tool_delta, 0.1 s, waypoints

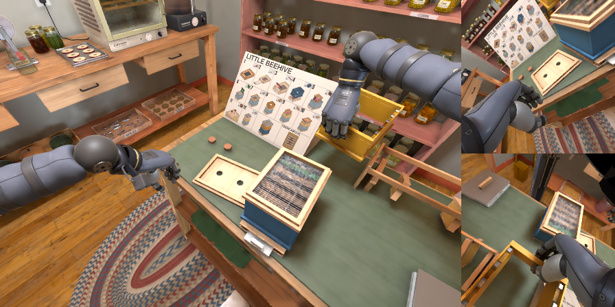R 334 402 473, 37 92 11, -60 33 -72, 6, tips 16 37 124, 20 58 125, 4 57 125, -12 55 121, -28 56 110. L -179 487 352, 0 100 0, -62 0 -78, 24, tips 15 -27 124, 21 -66 125, 4 -66 125, -12 -67 122, -28 -68 109. Base. Camera 1421, 0 72 69, 100 0 0

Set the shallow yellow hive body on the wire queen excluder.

R517496404500500500494t503528487i500485494m500493497r500498499l500500500 L500501500501499500499t500500500r500500500l500500500 B500500500
